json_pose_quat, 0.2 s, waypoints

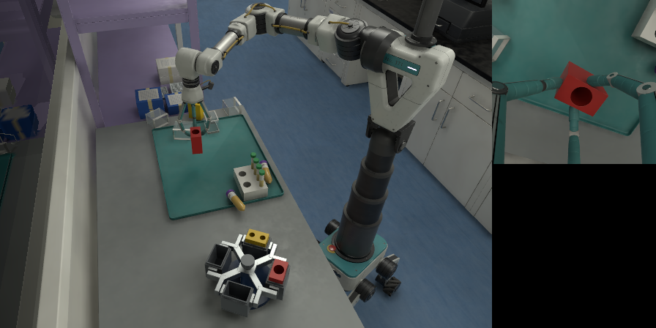R 456 -542 182, 1 0 -100, 54 84 0, 39, tips 0 -24 198, 24 14 199, -24 14 199. Base. Camera 1092 459 1054, -50 -56 -66, -75 66 1
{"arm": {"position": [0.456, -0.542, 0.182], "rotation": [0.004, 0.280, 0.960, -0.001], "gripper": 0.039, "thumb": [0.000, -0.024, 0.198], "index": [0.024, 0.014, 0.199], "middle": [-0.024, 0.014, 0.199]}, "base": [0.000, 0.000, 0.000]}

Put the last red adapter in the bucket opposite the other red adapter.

{"arm": {"position": [0.488, -0.481, 0.188], "rotation": [0.001, 0.309, 0.951, 0.005], "gripper": 0.024, "thumb": [0.000, -0.008, 0.193], "index": [-0.002, 0.001, 0.190], "middle": [0.001, 0.001, 0.190]}}
